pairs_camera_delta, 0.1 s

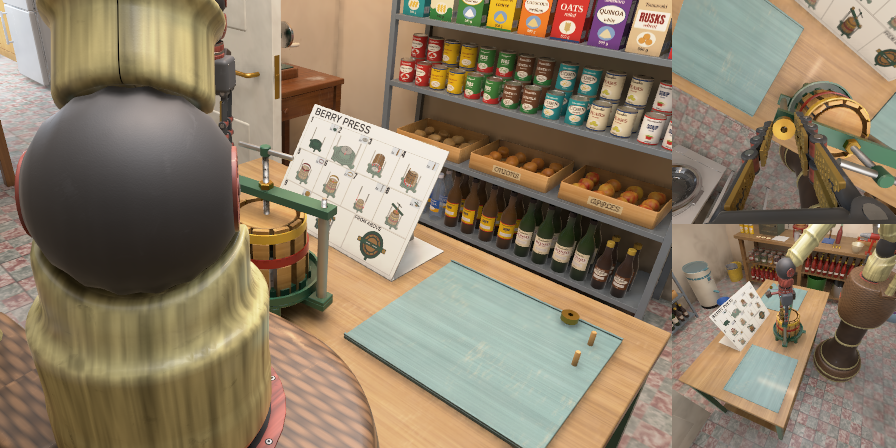R -236 -139 1051, -4 87 49, 99 11 -11, 32. Base. Camera 678, 4 -87 -48

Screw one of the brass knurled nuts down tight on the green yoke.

position x=+0 y=+4 z=+1 grip=-10 | base forward=+0 left=+0 turn_left=+0.0
